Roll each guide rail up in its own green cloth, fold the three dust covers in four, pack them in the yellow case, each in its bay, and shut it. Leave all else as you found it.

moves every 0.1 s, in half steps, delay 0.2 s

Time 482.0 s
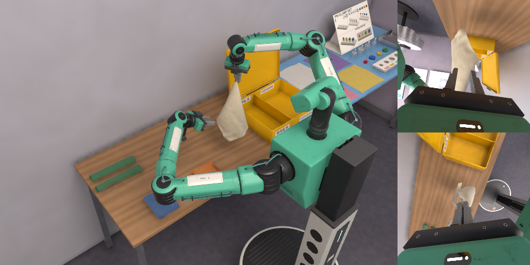C542 R550761630507599515593499463002e635721644 L517806607575546548446500584030e469790489

R503496492498468501500 L498494494500506500500
R502498493497468503500 L499494496500506500500
R502500493496468501500 L499496496500504500500
R502500493497468500500 L499494496500504500500
R503498492499466498500e498508507 L499494496500506500500
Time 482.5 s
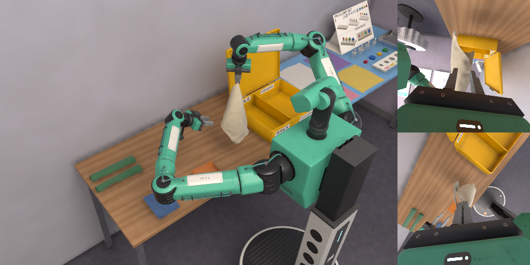C542 R549761628501599514600500494002e636723646 L516805606577545544450500587030e469791490

R503496492497466500500e500506506 L500492497500506500500
R503498492497468500500 L500492497500504500500
R503500492497468500500 L500494497500504500500
R502498493496466498500 L499494498500506500500
R502498493496468498500 L500494497500506500500
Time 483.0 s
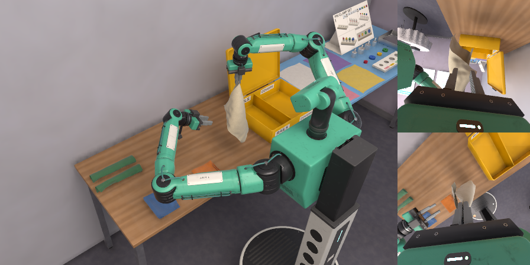C542 R549761626498599512597499525002e637725648 L515803605580545541454500589030e469790491

R502500493499468498500 L502492499500504500500
R503498492499466498500e495510504 L502492499500504500500e499492511
R503498492497468500500e497508505 L500492497501506502500
R503498492497468500500e495512507 L500492497500506503500
R502498493497468500500e492514507 L503494497498504501500
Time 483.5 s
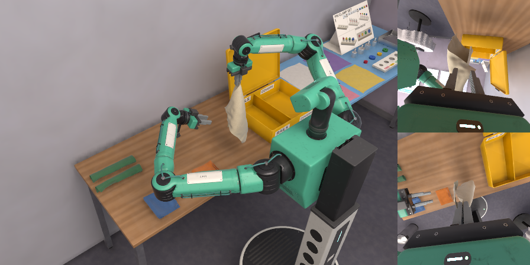C542 R549761623496600508582499557002e636728650 L514802605582545536460500592030e468789493

R503498495497468500500 L503494497500504500500
R502498493499468498500 L502494499500506500500
R502498493499468498500 L504494499500506500500
R503500495497466497500 L504494499500506500500
R503500495497466497500e493508501 L504494499500506500500
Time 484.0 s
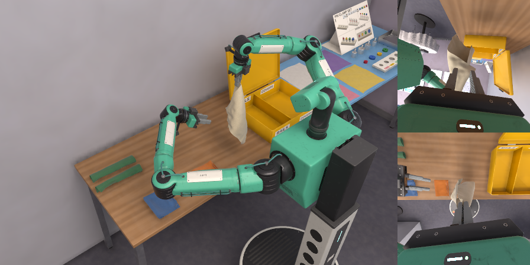C542 R549761622495600504560500580002e634732652 L514801604583545532464500593030e468789495

R503498495500468497500e498492494 L506494500500506500500
R503496495500468497500e501486492 L507494499500506500500
R505498493499468498500 L506494498500506500500
R503500495499468498500 L506494500500506500500
R502498496500468497500e490510501 L507494502501506502500
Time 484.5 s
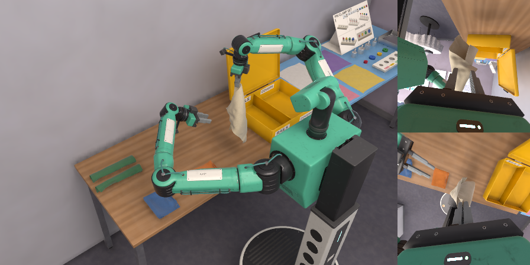C542 R549761620497600502535499594002e634731651 L514800604585545527469500595030e468789497

R502498496499468496500 L508496501501506502500
R503498495497466497500 L507496499500504500500
R503498495499468498500 L508496501500504500500
R503498495500468497500e489506499 L508496501500506500500
R503500495500466497500 L508494501500506500500
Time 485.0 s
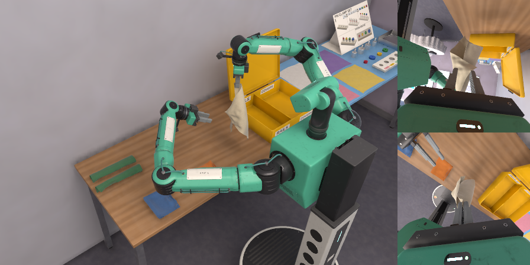C542 R548761620499600501504500600002e631734652 L515799605586545523474500597030e468789500

R503500497499470498500 L508496501500506500500
R503498497499482498500 L507498502
hold
hold
R504498499
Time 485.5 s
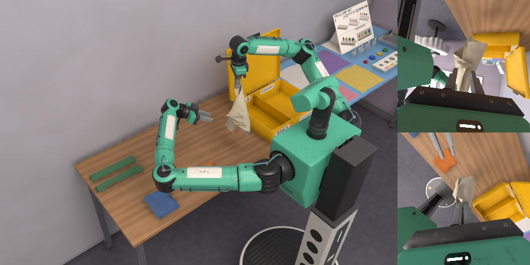C542 R548761619500600500483500599002e629735652 L516799605587545520478500598030e469789503

hold
hold
R504498502
R507498502 L506498500
hold
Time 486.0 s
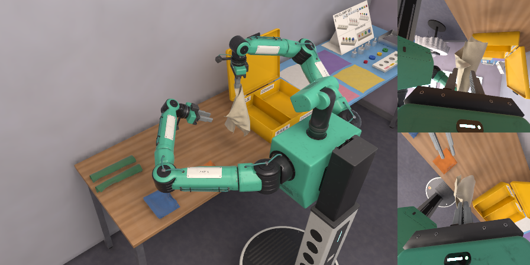C542 R548761619500600500483500599002e630735652 L516799605587545520478500598030e469789502

hold
hold
hold
hold
R503498500
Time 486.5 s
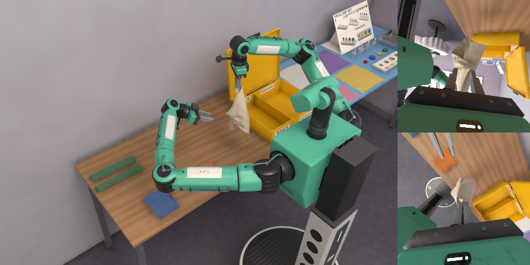C542 R548761619500600500483500599002e630735652 L517799605587545520478500598030e469789503

hold
hold
hold
hold
hold
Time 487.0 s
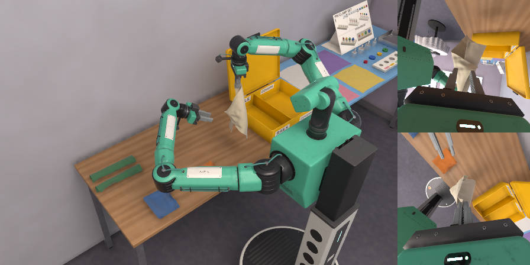C542 R548761619500600500483500599002e630735652 L517799605587545520478500598030e469789503

hold
hold
hold
hold
hold
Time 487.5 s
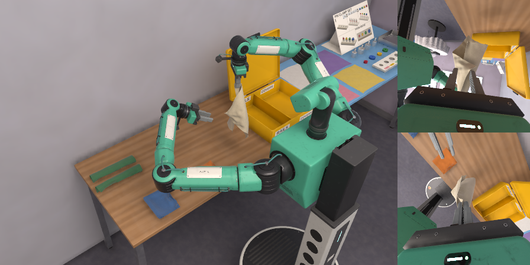C542 R548761619500600500483500599002e630735652 L517799605587545520478500598030e469789503

hold
hold
hold
hold
hold
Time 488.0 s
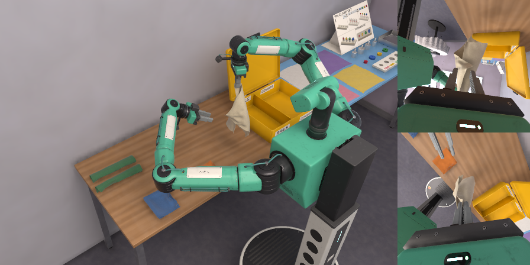C542 R548761619500600500483500599002e630735652 L517799605587545520478500598030e469789503

hold
hold
hold
hold
hold
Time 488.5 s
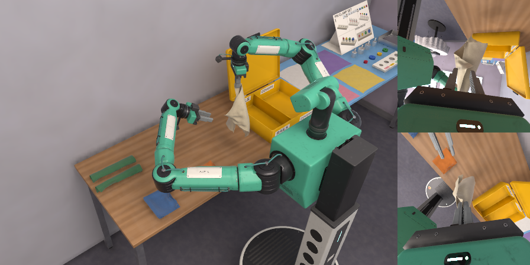C542 R548761619500600500483500599002e630735652 L517799605587545520478500598030e469789503

hold
hold
hold
hold
hold
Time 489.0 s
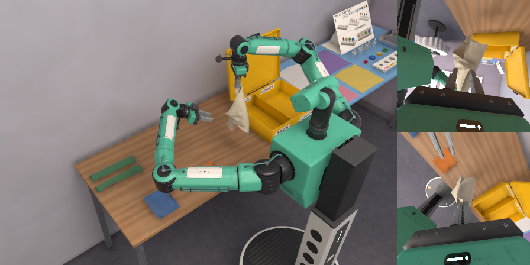C542 R548761619500600500483500599002e630735652 L517799605587545520478500598030e469789503

hold
hold
hold
hold
hold
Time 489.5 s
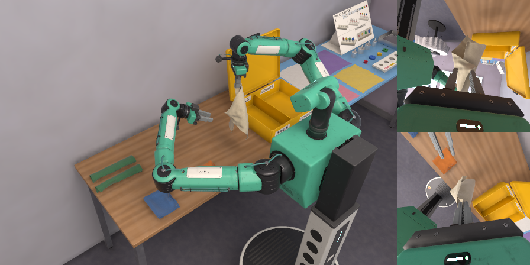C542 R548761619500600500483500599002e630735652 L517799605587545520478500598030e469789503

L504498502
L508498515498506501500
L512498529498512501503
L519500534500514500500
L521500530500512500500
L523500523500512500500
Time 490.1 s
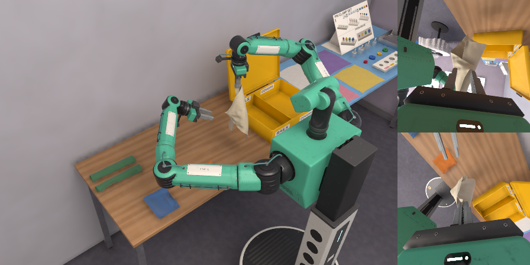C542 R548761619500600500483500599002e630735652 L519799611588545512486500599033e470789512

L526500520501514502500e511498552
L524500519500514500500e511492549
L524500519500512500503e511496543
L526502514500512503500e513502545
L528504513498512501500e513504539
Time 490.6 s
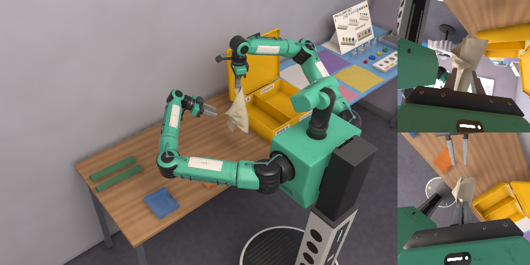C542 R548761619500600500483500599002e630735652 L524799616589545502498500600036e472789523

L528506510500508500500
L529508509
L534512502500502500500
L536514495500502500500
L539518493
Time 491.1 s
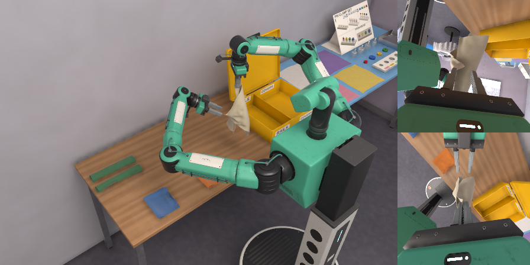C542 R548761619500600500483500599002e630735652 L532802619589545495505501600036e474790530

L537518491
L523510493
L509502495
hold
hold
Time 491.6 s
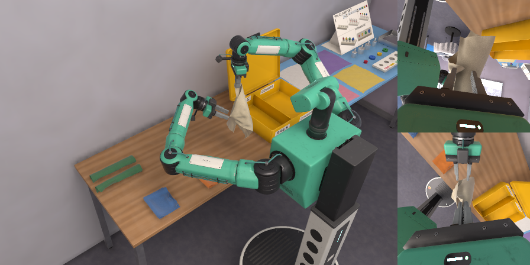C542 R548761619500600500483500599002e630735652 L539806617589545495505501600036e474793529

L503498500500502500500
hold
hold
hold
hold
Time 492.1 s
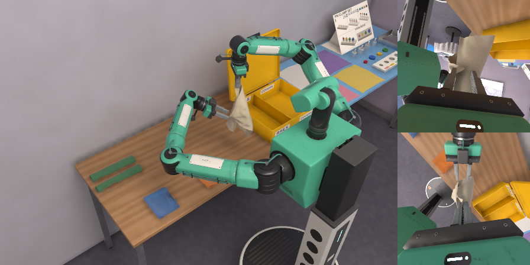C542 R548761619500600500483500599002e630735652 L539806618589545495506501600036e475793530

hold
hold
hold
hold
hold
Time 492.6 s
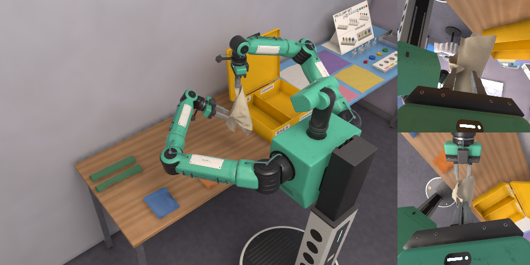C542 R548761619500600500483500599002e630735652 L539806618589545495506501600036e475793530

hold
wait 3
L493494498500500500503
L485488498500500500506
L482488497e499488498
L483488496501500502504
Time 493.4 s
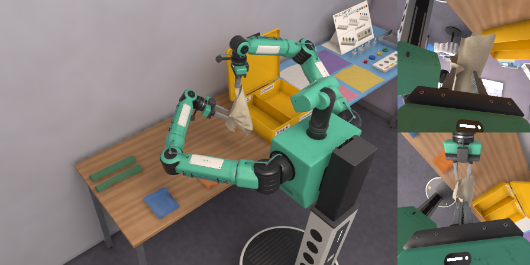C542 R548761619500600500483500599002e630735652 L537805617589545495506501600042e474793529

L483488496
L485490498500500500503
L493494495
L502498493500500500503
L506500492
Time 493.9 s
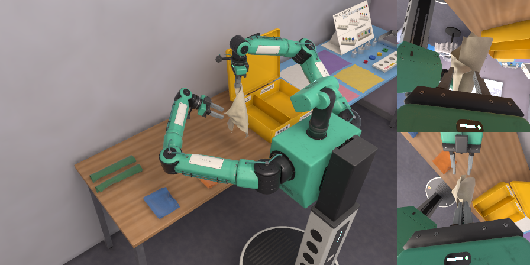C542 R548761619500600500483500599002e630735652 L532802617589545495506500600049e474790528

L508502491
L512504492
L516506497
L520508498
L520508498
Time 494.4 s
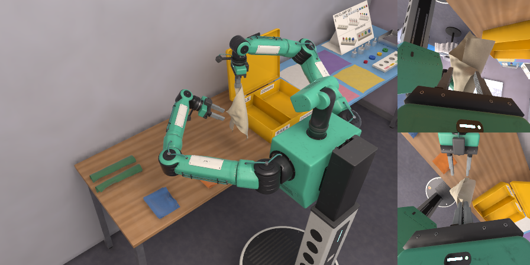C542 R548761619500600500483500599002e630735652 L534804615589545495506500600052e473791527

L518508500
L518508500
L519506497
L519506497
hold
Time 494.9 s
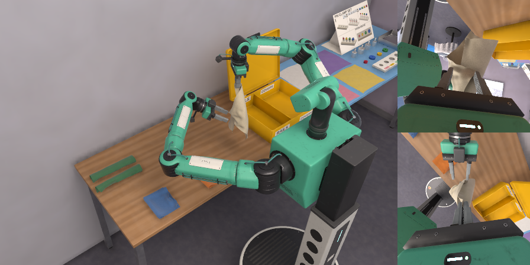C542 R548761619500600500483500599002e630735652 L538806615589546495506500600052e474793527

hold
hold
hold
hold
hold
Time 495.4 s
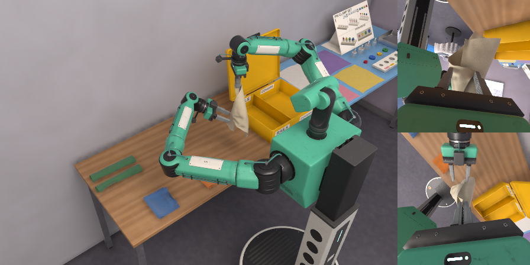C542 R548761619500600500483500599002e630735652 L540807615589545495506500600052e474794527

hold
hold
hold
hold
hold
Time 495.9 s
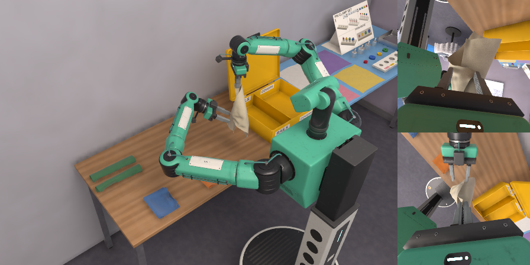C542 R548761619500600500483500599002e630735652 L540807615589545495506500600052e474794527

hold
hold
hold
hold
hold
